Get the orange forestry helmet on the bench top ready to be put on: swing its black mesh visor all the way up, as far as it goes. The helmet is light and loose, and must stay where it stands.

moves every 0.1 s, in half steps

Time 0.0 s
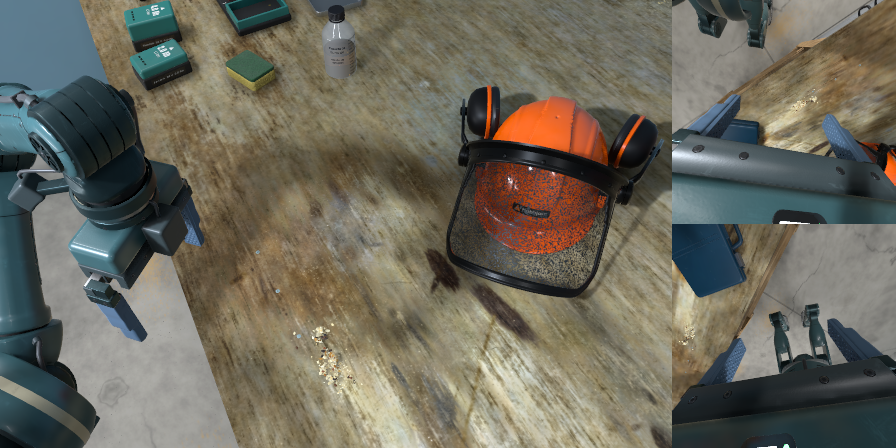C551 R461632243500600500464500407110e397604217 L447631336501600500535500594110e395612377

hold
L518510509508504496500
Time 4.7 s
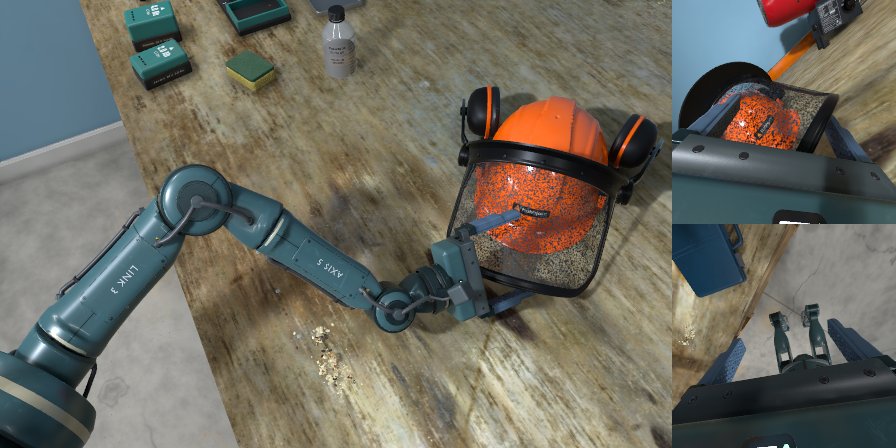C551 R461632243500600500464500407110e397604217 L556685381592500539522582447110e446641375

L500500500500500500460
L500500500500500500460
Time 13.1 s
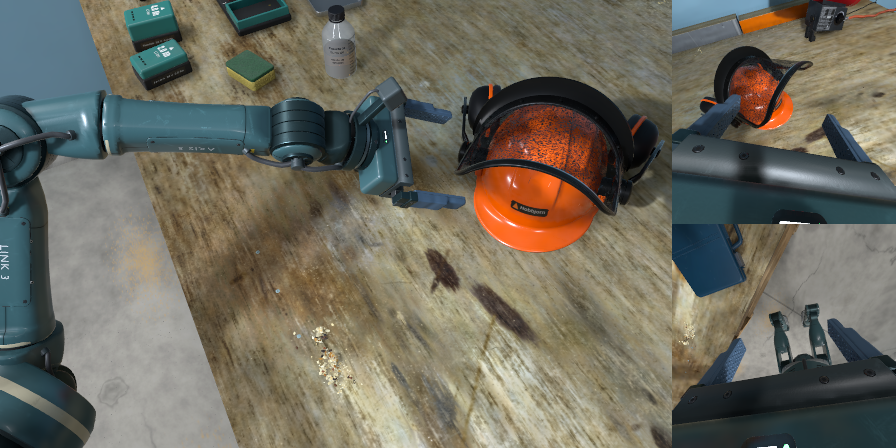C551 R461632243500600500464500407110e397604217 L526643388586547521505533406110e408605366

L458498491e453508522
L484500497
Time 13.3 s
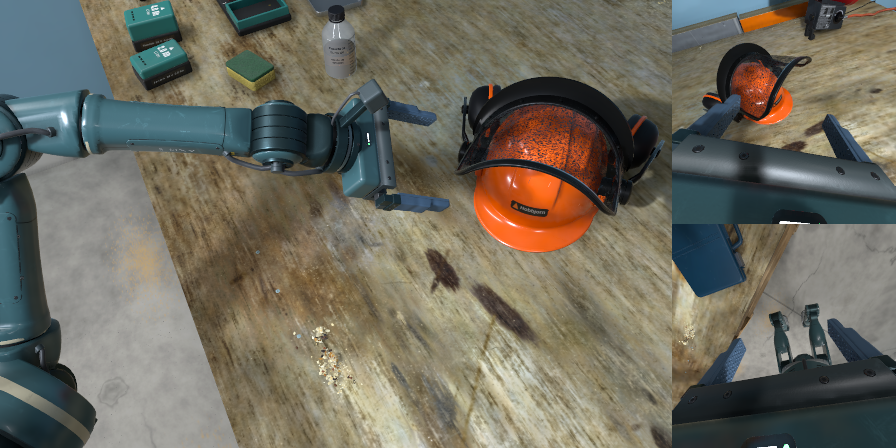C551 R461632243500600500464500407110e397604217 L523643387585547521505533406110e402606368

hold
L500500500
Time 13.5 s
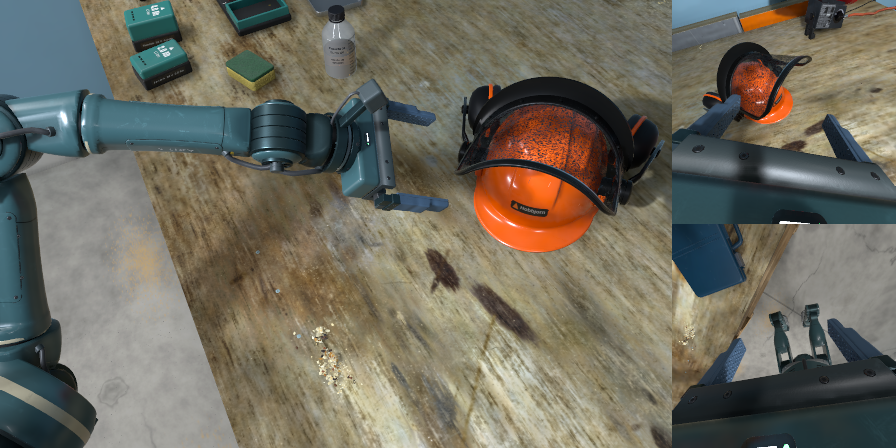C551 R461632243500600500464500407110e397604217 L523643387585548521505533406110e402606369

hold
hold
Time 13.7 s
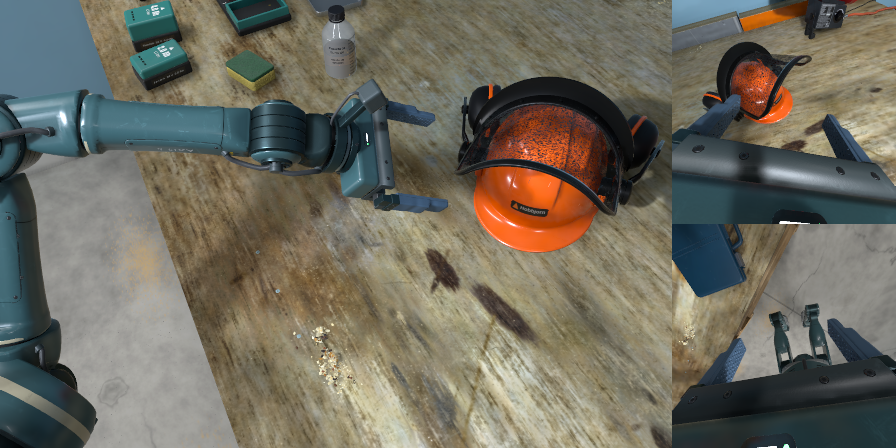C551 R461632243500600500464500407110e397604217 L522643387585548521505533406110e402606369

hold
hold
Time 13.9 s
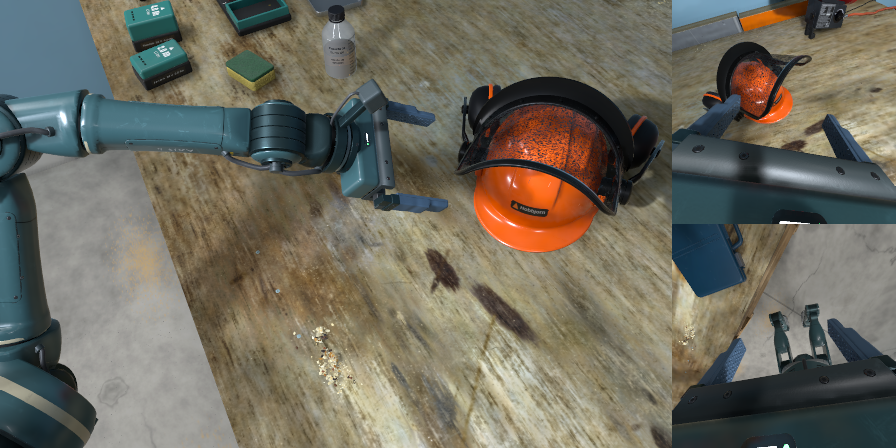C551 R461632243500600500464500407110e397604217 L522643387585548521505533406110e402606369

hold
hold
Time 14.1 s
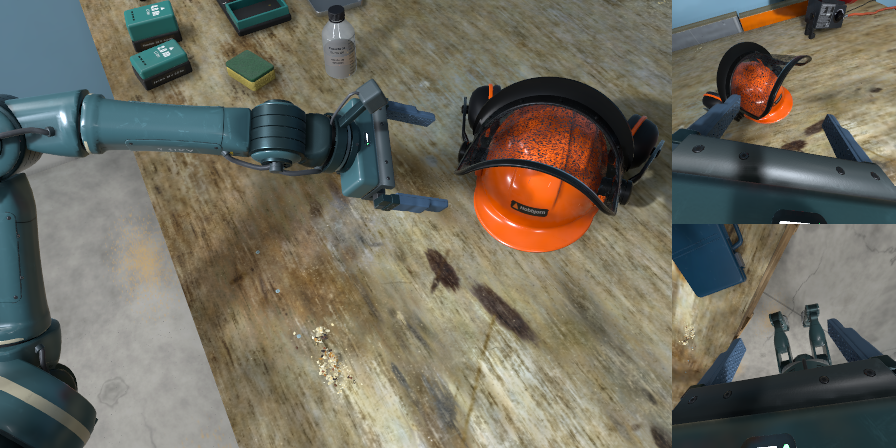C551 R461632243500600500464500407110e397604217 L522643387585548521505533406110e402606369

hold
hold
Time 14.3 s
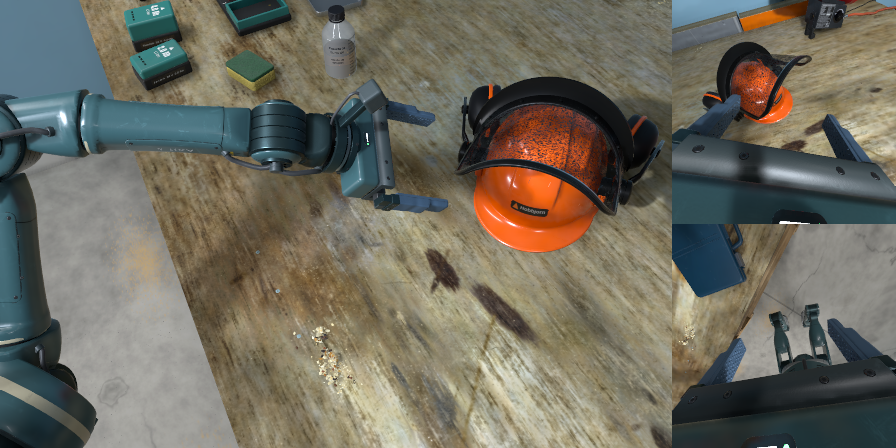C551 R461632243500600500464500407110e397604217 L522643387585548521505533406110e402606369

done
